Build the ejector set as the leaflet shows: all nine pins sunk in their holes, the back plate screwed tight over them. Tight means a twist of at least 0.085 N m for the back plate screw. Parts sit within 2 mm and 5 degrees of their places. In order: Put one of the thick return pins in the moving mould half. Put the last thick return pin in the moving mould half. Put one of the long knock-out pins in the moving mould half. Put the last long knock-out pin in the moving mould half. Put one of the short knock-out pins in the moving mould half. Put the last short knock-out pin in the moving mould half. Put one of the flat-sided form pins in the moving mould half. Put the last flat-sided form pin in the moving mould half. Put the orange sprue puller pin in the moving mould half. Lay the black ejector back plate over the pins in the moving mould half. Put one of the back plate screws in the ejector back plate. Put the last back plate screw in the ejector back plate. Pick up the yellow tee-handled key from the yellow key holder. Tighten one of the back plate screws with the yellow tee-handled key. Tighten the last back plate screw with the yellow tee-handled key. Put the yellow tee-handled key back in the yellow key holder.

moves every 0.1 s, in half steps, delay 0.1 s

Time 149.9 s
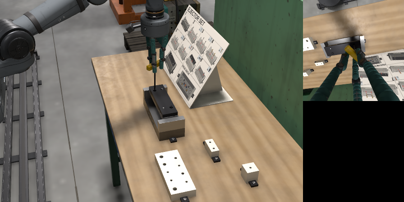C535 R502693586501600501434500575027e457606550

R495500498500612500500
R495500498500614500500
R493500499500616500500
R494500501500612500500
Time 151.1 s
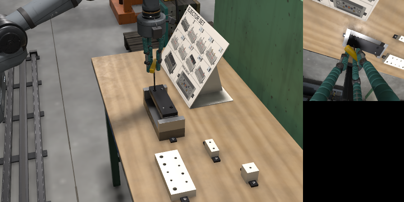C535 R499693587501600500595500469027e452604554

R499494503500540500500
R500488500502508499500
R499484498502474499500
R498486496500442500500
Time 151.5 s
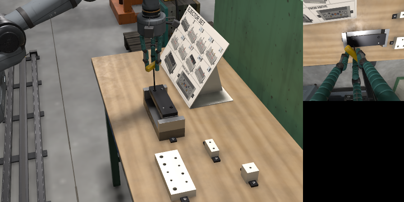C535 R499692587501600501580500440027e451605555

R500492496498416501500
R503500492499396503500
R504502494501388502500
R504500494503388501500
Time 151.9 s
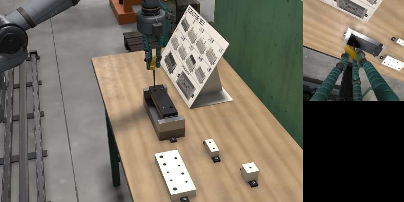C535 R499691586501600500600499496027e452602553

R505498496502388499500
R505498497500386500500
R506500499500386500500
R506500499500386500500
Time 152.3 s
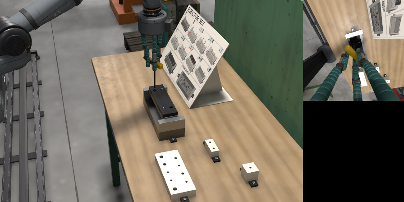C535 R500691585501600501568499573027e454601551

R507498501500386500500
R505498502501386502500
R505500502501386502500
R506502504500386500500
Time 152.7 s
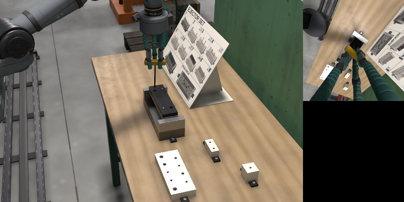C535 R501690586501600501488499599027e456603550

R503500505500388500500
R501500506500388500500
R501500506500386500500
R501500506500384500500
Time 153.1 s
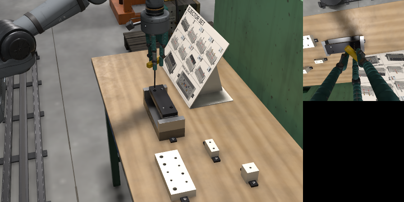C535 R502691587501600501417500556027e457606549

R498500505500386500500
R495500504500388500500
R495500504500386500500
R495500503498386501500
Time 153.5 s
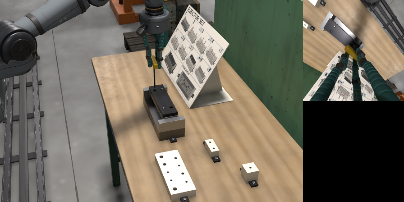C535 R502691588501600501404501472027e457607549

R495500503498386501500
R495500503500388500500
R494498501500404500500
R495498498500428500500
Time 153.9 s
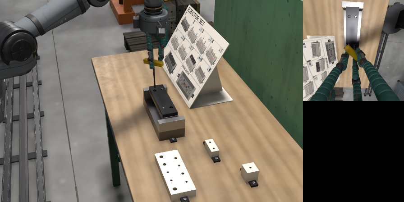C535 R500691589500600500459501409027e457607549

R497506499500460500500
R500510500
R502510499
R500508500
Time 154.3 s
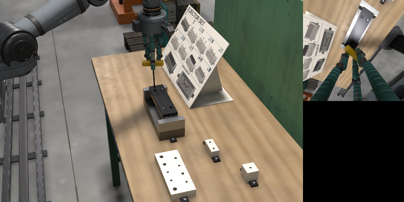C535 R500692588501600500493501400027e457607549

R500508500500500500500
R500508500
R500504500
hold
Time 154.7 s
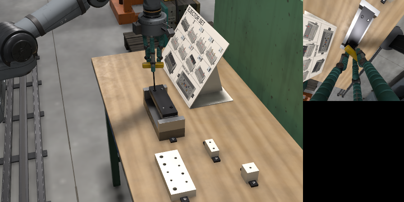C535 R500694588501600500493500400027e457608549

hold
R503500501500528500500
R504500500500560500500
R504500500500586500500
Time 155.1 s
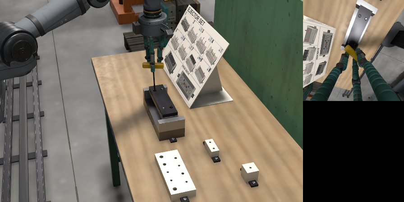C535 R500694588500600500478500403027e457608549

R506500499499604498500
R505500497501612497500
R505500497502614499500
R506500495500614500500
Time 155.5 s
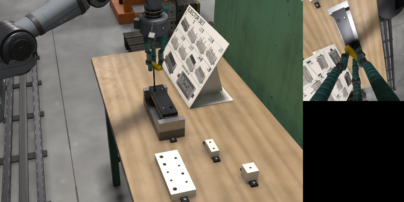C535 R501694588501600501415501447027e457608550

R505500496500614500500
R502500495499614498500
R502500495499614498500
R501500493500614500500
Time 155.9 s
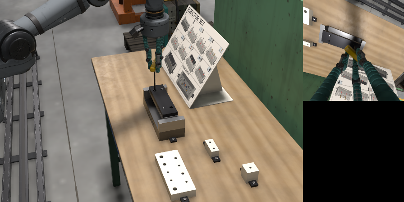C535 R502694587501600500405501531027e457607550

R499500494500614500500
R497500495500614500500
R496500495499614498500
R494500496499614498500
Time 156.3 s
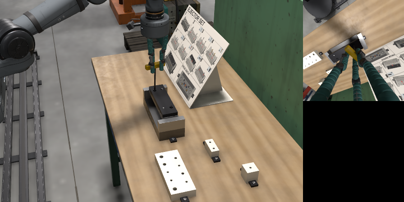C535 R502694586500600501462499593027e457606550

R495500498500612500500
R495500498500614500500
R494500501500614500500
R494500501500616500500
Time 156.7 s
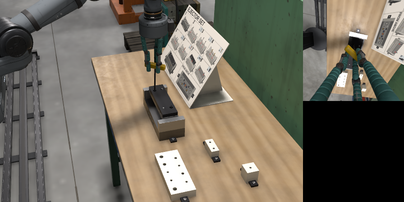C535 R500694585501600500546499589027e455603551

R495500503500614500500
R495500504500612500500e496498502
R495500504500614500500
R495500504502614499500
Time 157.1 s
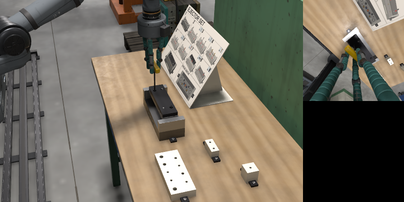C535 R499694586501600500597499523027e454603552

R498500505500612500500
R499500507498594501500
R500498504500572500500
R498494501502540499500
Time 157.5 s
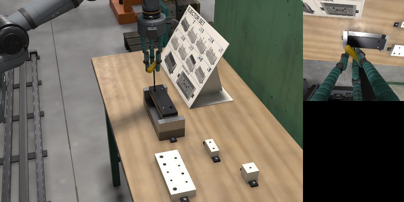C535 R499694587500600500586500448027e453604554

R498486501502510499500
R500484500500474500500
R500488496498442501500
R501494493499414503500
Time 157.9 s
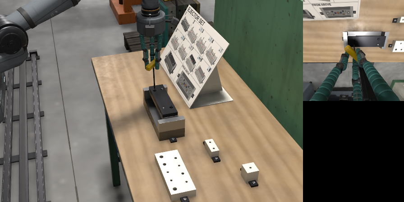C535 R499691587501600501587499451027e452603554

R501498493501396502500
R504500494502388499500
R505500496502388499500
R505500496500388500500
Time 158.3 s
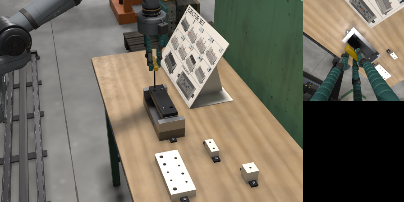C535 R499691586501600501596499528027e453601552

R505500497500386500500
R506500499501386502500
R506498499501388502500
R507500501500386500500
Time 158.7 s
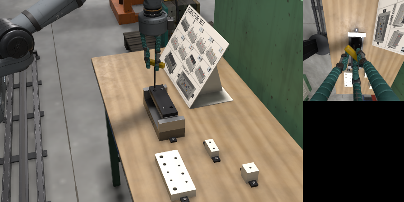C535 R500691585500600501541499591027e455602550

R505500502500386500500
R503500503500388500500
R504500505500386500500
R504500505500386500500
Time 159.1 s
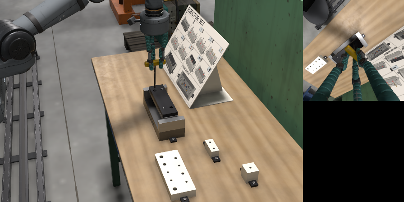C535 R502691586501600501468499595027e457604549

R503500505500386500500
R501500506500386500500
R499498507500384500500
R498500505498386501500
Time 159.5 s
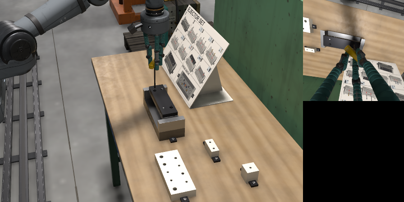C535 R502691587501600501403500525027e457606549

R498500505498386501500
R494500507500386500500
R493500503500386500500
R494500501500388500500
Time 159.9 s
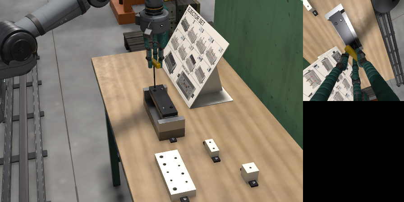C535 R501691588501600501418501442027e457608549

R496498500500390500500
R496498500500406500500
R496502500498428501500
R497506499498458501500
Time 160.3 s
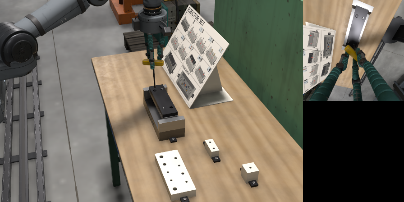C535 R500691589501600501480501402027e457607549

R500510500
R500510500
R500508500
R499506498502500499500
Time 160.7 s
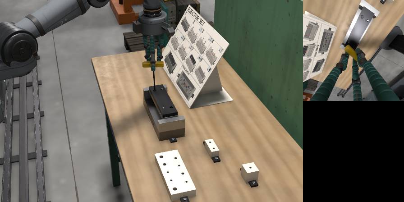C535 R500693589500600500492500400027e457608549

R500506500
R500504500
hold
hold
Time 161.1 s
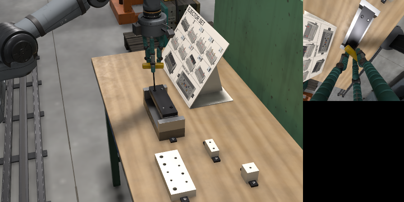C535 R500694588501600501492501400027e457608549

R503500501500528500500
R505500502500560500500
R505500502500586500500
R506500499500604500500
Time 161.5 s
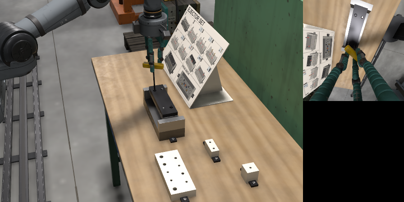C535 R500694588500600501471501404027e457608549

R506500499502612499500
R505500497502614499500
R505500496500614500500
R505500496500612500500
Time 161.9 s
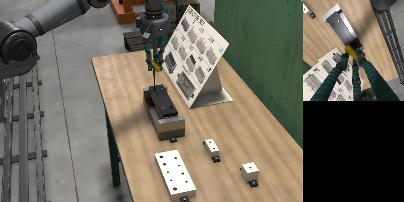C535 R502694588501600501406501467027e458608549

R502500495500614500500
R502500495500614500500
R500500496500612500500
R499500494500612500500
